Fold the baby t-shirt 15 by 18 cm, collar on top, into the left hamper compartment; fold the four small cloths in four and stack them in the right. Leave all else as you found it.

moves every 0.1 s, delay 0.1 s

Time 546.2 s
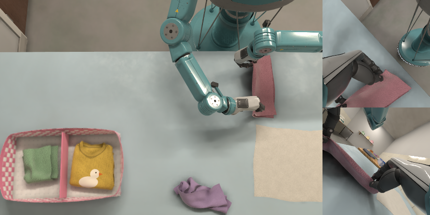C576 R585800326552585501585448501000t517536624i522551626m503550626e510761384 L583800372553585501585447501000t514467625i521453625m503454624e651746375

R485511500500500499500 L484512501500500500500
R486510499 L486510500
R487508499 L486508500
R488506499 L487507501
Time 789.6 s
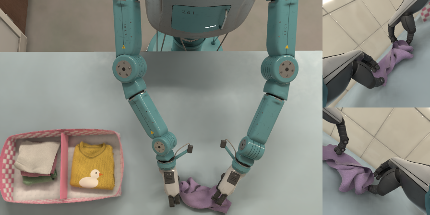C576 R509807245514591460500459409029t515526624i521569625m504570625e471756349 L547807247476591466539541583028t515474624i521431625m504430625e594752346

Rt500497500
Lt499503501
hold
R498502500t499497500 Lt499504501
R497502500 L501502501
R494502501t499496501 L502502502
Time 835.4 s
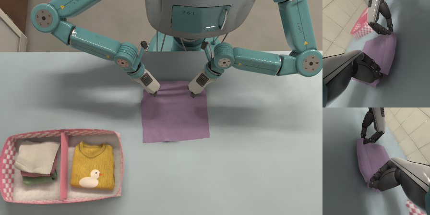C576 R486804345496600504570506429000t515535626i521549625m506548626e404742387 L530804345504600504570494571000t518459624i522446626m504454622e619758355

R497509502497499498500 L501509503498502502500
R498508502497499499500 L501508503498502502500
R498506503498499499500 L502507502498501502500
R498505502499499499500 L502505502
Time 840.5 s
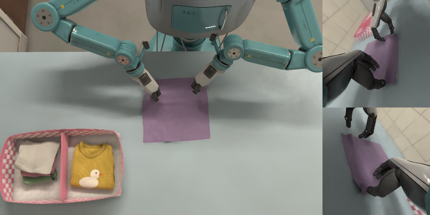C576 R486807345501600501562500421038t515520624i521573625m504573625e404744390 L536800350500600500572500570041t515481624i521425625m504425626e626758359

R500503500
hold
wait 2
R500501500
R500502500
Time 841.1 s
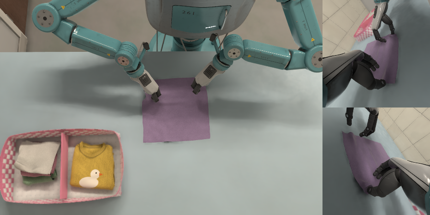C576 R486808345501600501562500421038t515520624i521573625m504573625e404744390 L536800350500600500572500570041t515481624i521425625m504425626e626758359

hold
hold
R500501500
hold
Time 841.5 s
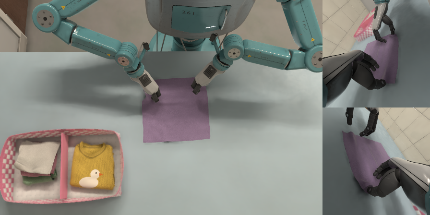C576 R486809345501600501562500421038t515520624i521573625m504573625e404745390 L536800350500600500572500570041t515481624i521425625m504425626e626758359

R500502500
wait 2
Rt500497500i500503500m500503500
R499502501t501490500i500509500m500510500
R498502502t501487500i500513500m500514500
R497502503t501487500i500512500m500513500
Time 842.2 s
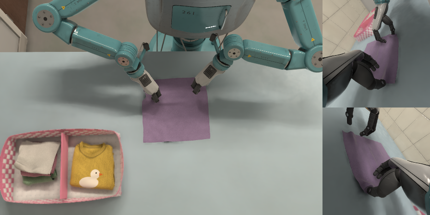C576 R486809345501600500562500421048t515515624i521579625m504579625e404745390 L536800350500600500572500570041t515481624i521425625m504425626e626758359

R498502503t500491500i500505500m500509500
R498502503t500494500i500499500
R498502503t500501500i500499500
R497502503t500510500i500497500m500497500
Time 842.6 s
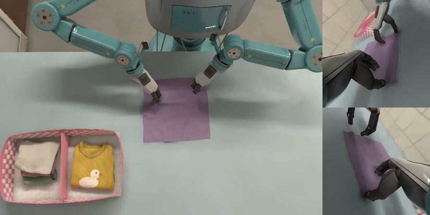C576 R485809346501600500562500421066t515506624i521586625m504588625e403744391 L536800350500600500572500570041t515481624i521425625m504425626e626758359

R497502503t501519499i500492500m500493500
Rt501527497i499486499m500490500
Rt501520497
Rt500509499m500493500
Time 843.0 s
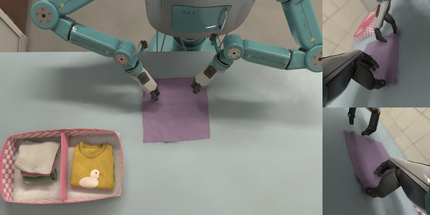C576 R484809347501600500562500421036t516527623i521576625m504581625e403744392 L536800350500600500572500570041t515481624i521425625m504425626e626758359

Rt500500501i500497500m500494500
Rt500497501i501499500
Rt500497501m500497500
Rt499497501
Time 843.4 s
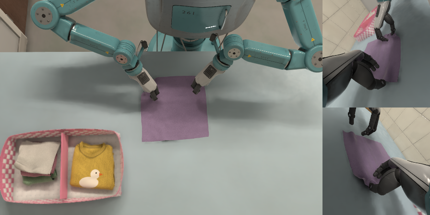C576 R484809347501600500562499421027t516531623i521571625m504574624e403744392 L536800350500600500572500570041t515481624i521425625m504425626e626758359

Rt499497501i500501501m500499501
Rt499496501
hold
Rm500499500
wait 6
L498500496500502500500t500501500i500498500m500499500
L496499492500503500500
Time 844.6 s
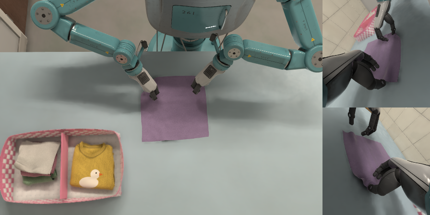C576 R484809347501600500562500421029t515527624i521572625m504572625e403744392 L535800350500600500573500569042t515481624i521425625m504424626e626758359

L493499487500506500500t500501500i500499500
L491500482500509500500
L488500476500511500500e494486489
L485500472500512500500
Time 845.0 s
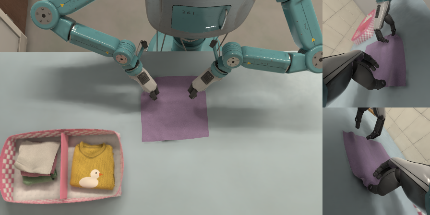C576 R484809347501600500562500421030t515527624i521572625m504572625e403744392 L532800344500600500579500561043t515482624i521424625m504424626e625755357

L484500469500514500500
L483500467500516500500
L483500465500516500500
L482500465500516501500
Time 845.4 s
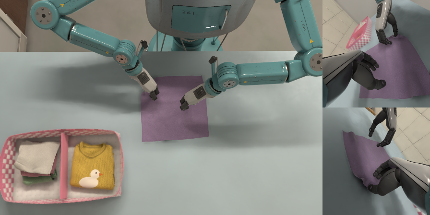C576 R484809347501600500562500421030t515527624i521572625m504572625e403744392 L525800330501600500590499543043t515482624i521424625m504424626e620749351

L482500466500515501500
L483500468500515500500
L484500471500514500500
L486500474500512501500
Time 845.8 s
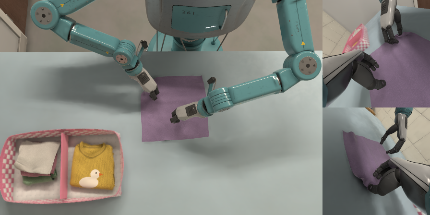C576 R484809347501600500562500421030t515527624i521572625m504572625e403744392 L518800316501600501598499522043t515482624i521424625m504424626e609745346

L488500478499509501500
L490501483499507500500
L492504487499506500500
L494508490500504500500
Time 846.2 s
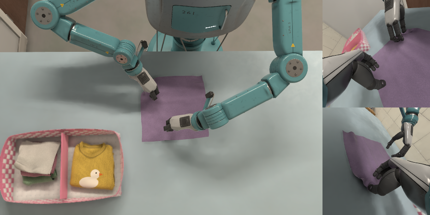C576 R484809347501600500562500421030t515527624i521572625m504572625e403744392 L512801307500600500600500508043t515482624i521424625m504424626e596746344

L495513493500503499500
L495515494499502500500
L496513495499502500500
L498509496
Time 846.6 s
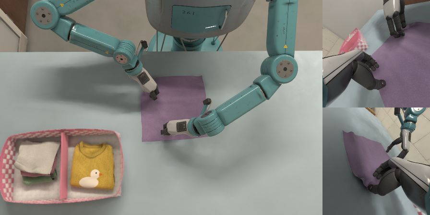C576 R484809347501600500562500421030t515527624i521572625m504572625e403744392 L510806304500600500600500504043t515482624i521424625m504424626e591748345

L499505499
L500502499
hold
hold
hold
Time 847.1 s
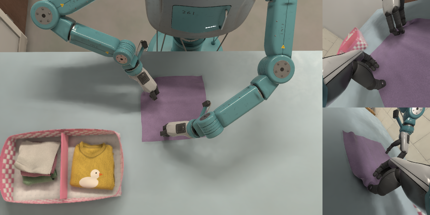C576 R484809347501600500562500421030t515527624i521572625m504572625e403744392 L510808304500600500600500504043t515482624i521424625m504424626e590749345

L500501500
L500502500
L500503500
hold
L500501500
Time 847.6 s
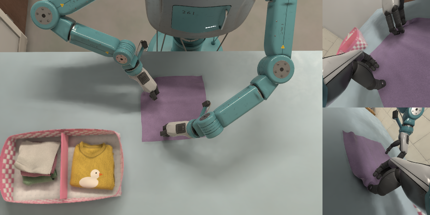C576 R484809347501600500562500421030t515527624i521572625m504572625e403744392 L510809304500600500600500504043t515482624i521424625m504424626e589749345

L500501500
L500502500
L500502500
L500503500
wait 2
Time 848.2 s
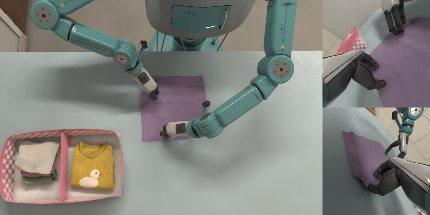C576 R484809347501600500562500421030t515527624i521572625m504572625e403744392 L510809304500600500600500504043t515482624i521424625m504424625e589750345

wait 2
R499501501499501499500t500498501 Lt500501500
R499500501497501498500t500497501m500499500
R499500501496500497500t500496501i500499500 Lm501499500
R498500502495500496500t500496500m500499500 Li500499501
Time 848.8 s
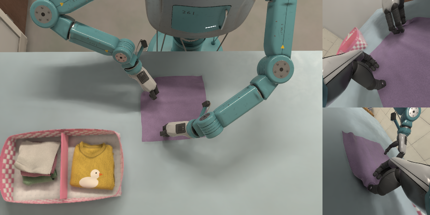C576 R484809347503600497561496421030t515526624i521572626m504572625e402743394 L510809304500600500600500504043t515483624i521424625m504424625e589750345

R497501502496500496500t500496500
R497502502498500498500t500496500 Lm500499501
R497502503 Lm499500500
R496502504t500496501
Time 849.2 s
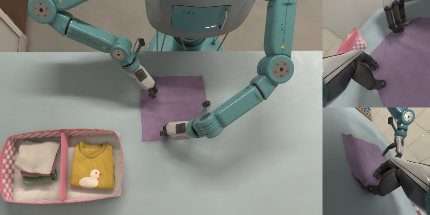C576 R483808348507599493561490421031t515525624i521571626m504571625e400742398 L510809304500600500600500504044t515483624i521424626m505423625e589750345

R496502505t500495501 Li500499500
R495502505
R495502506
R495502506
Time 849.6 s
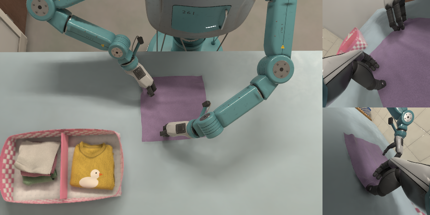C576 R482808350507600493561490421032t515524624i521571626m504571625e400741399 L510809304500600500600500504044t515483624i521424626m504424625e589750345

R495503505t500496501
R496502505t500496501 Li500498500
R496502504
R497502503
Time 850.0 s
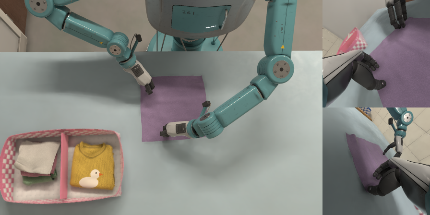C576 R480808352507600493561490421033t515523625i521571626m504571625e399739402 L510809304500600500600500504044t515483624i521424625m504424625e589750345

hold
hold
hold
R499499500500499500500t500490500i500505500m500505500 Lt500499500
R499495500501498501500
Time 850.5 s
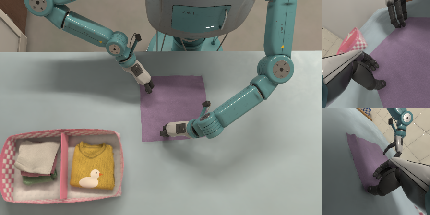C576 R480808352507600493561490422037t515520625i521572626m504572625e398738402 L510809304500600500600500504044t515483624i521424625m504424625e589750345

R500492500502497501500
R501491500502495501500t500500499
R502493499501494502500t500503500 Lm501500501
R504495499500492502500t500504500 Lt499500500
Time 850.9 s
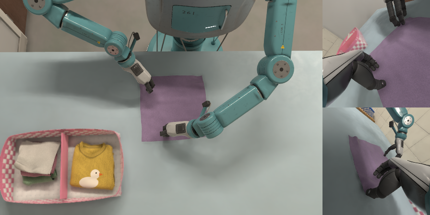C576 R480805352505600496567494426046t515515624i521576626m504576625e398736402 L510809304500600500600500504044t515482624i521424625m504424625e589750345

R508497500500490501500
R511498500501488501500
R514498500501486501500
R516498501500484501500 Lm500499500
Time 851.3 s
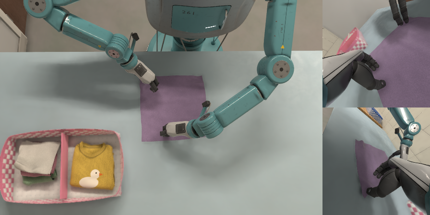C576 R484804352504600497577495436044t515517625i521576626m504576625e399737399 L510809304500600500600500504044t515482624i521423625m505424625e589750345

R518499501500483501500
R519499501501483502500 Lm499499500
R520499500501482502500
R521499500501482501500 Lt501500500
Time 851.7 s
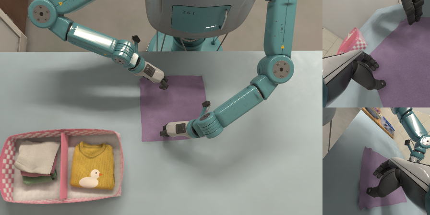C576 R493803353502600499592498461044t515517625i521576626m504576625e404741388 L510809304500600500600500504044t515482624i521423625m504424625e589750345

R520498501501483501500 Li501500500
R519498501500484501500
R518500500500486501500
R516500500501487500500e513501480
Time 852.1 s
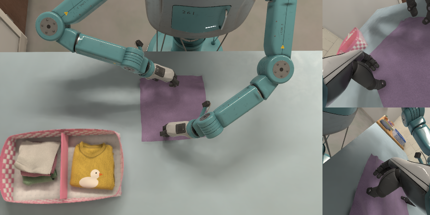C576 R500802353501600499598499481044t515517625i521576626m504576625e408743380 L510809304500600500600500504044t515482624i521423625m504424625e589750345

R513500500501489500500
R510500500500491501500 Li500501500
R508503500500494501500
R506506500500495500500
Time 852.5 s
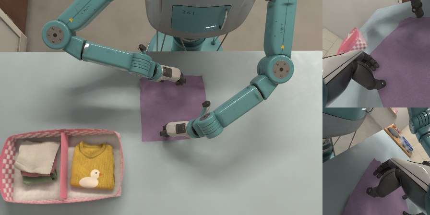C576 R505803353500600500600500497044t515517625i521576626m504576625e413744373 L510809304500600500600500504044t515482624i521423625m504424625e589750345

R505510500500496500500
R504512500500496500500 Lt500501500
R503512500 Lm500500501
R502509500500498500500
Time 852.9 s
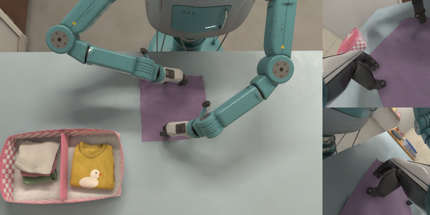C576 R508807353500600500600500503044t515517625i521576626m504576625e416747371 L510809304500600500600500504044t515483624i521424625m504424625e589750345

Li499501500
hold
hold
hold
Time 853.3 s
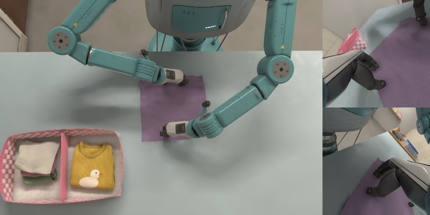C576 R508808353500600500600500504044t515517625i521576626m504576625e417747370 L510809304500600500600500504044t515483624i521424625m504424625e589750345

R500501500 Li501499500m501499500
R500502500 L501504500
R500502500
R500502500 Lt500499500
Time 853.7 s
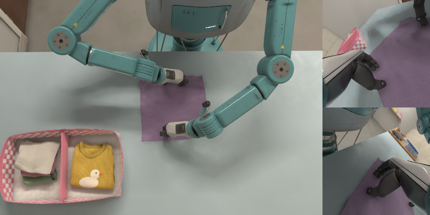C576 R508809353500600500600500504044t515517625i521576626m504576625e417747370 L510809304500600499600500504044t515483624i521424625m505424625e589750345

R500502499
R500503499
Ri500501500
L501505501m499499500
hold
L501504501
Lm500500501
hold
Li500500501
Ri500502500
hold
L501505500
hold
Rt500501499 Li499499500
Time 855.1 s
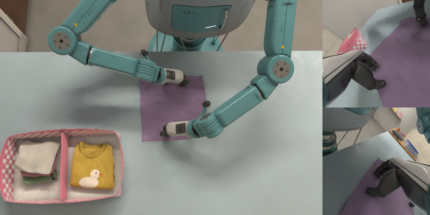C576 R508809353499600500600501504044t515517624i521577625m504576625e417747370 L510809304499600500600501504043t515482624i521424626m504424626e589750345

Rt500505500i500496500m500496500 Lt500495500i500507500m500506500
R500503500
Ri500495500m500496500 L501504500m500506500
Rt500504500i500496500m500496500 Lt500496500i500505499m500505499
Rt500505500i500496500m500496500 Lt500496500m500503500
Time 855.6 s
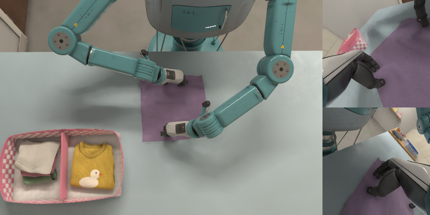C576 R508809353499600500600501504037t515520625i521573625m504572625e417747370 L510809304499600500600501504033t515478624i521430626m504430626e589750345

Ri500496500m500496500 Lt500500499m500501500
Rt500505500i500496500 L501504500t501489498i500508498m500504499
Rt500507499 Lt502479494i499515496m500507497
Rt501519495i500490497m500495498 L501504500t502477493i499516495m500508497
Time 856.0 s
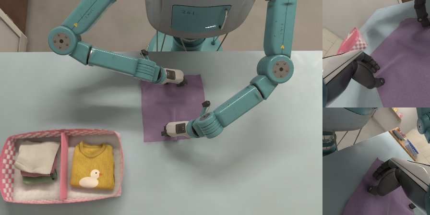C576 R508809353499600500600501504030t515523625i521569625m504568625e417747370 L510809304500600500600500504026t516475624i521434625m504433625e589750345

Rt503527491i500484495m500491497 Lt501487496i500509498m500505499
Rt502518494i500488496m500493498 L500502500t500499500i500502500m500502501
Rt500504499i500497500m500497500 L500503500t499504502i500500501m500499502
R500501500t499496502i500501501m500500501 Lt499505502i500499501m500499501
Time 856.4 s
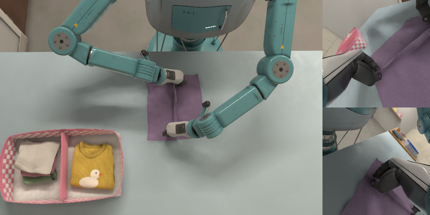C576 R508810353500600500600500504000t517543619i521557622m504560622e417748370 L510810304500600500600500504001t517459620i521445622m504441623e589750345

R500503499t499494503i500502502m500501502 Lt499506503i500498502m500499502
R500504499t499493503i500503502 Lt499505502
Rm500501502 Li500497502
Rt500495502 L501505500m500499501
